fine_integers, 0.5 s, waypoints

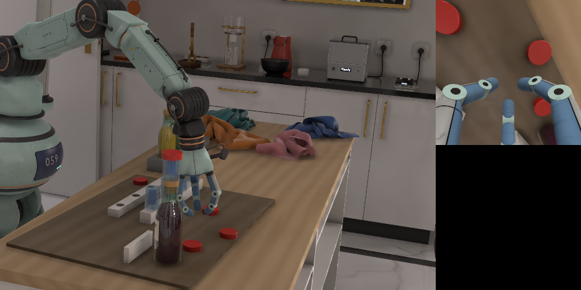R 633 -243 67, 14 2 -99, 38 -92 3, 31, tips 0 -24 147, 20 12 146, -20 12 146. Base. Camera 1070 -1643 604, -26 93 -25, 96 29 6
63332,-24309,6749,30693,6103,2274,3126,0,-2402,14668,2032,1169,14632,-2034,1162,14634,0,0,0

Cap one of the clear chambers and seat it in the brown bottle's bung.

62498,-10947,4801,30774,6132,-101,8388,0,-5027,14670,4326,2522,14638,-4328,2516,14641,-1,2,0
